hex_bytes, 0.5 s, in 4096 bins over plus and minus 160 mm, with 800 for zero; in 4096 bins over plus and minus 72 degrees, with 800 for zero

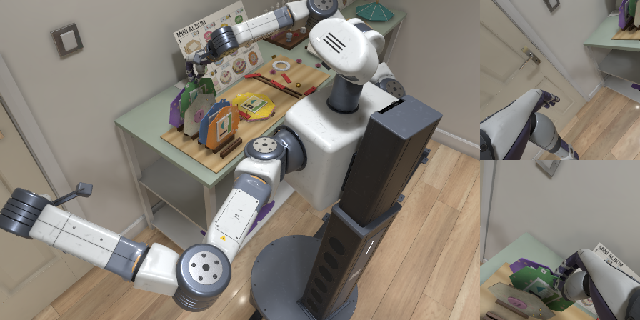R -145 708 1061, -8 99 7, -77 -11 63, 0, tips 16 42 123, 24 53 125, 6 52 125, -10 41 58, -21 40 52. L -410 703 447, 0 100 0, 58 0 -81, 96, tips 15 12 123, 21 -106 124, 4 -106 125, -13 -107 122, -28 -104 102. Base. Camera 925, 1 72 69, 100 -1 0

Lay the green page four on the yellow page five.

2AB81A68781080580EFFF8008008008008008008008008007F58147EE7F88167EE800800800800800800000800800800800800800800800800800800800800800800800800800
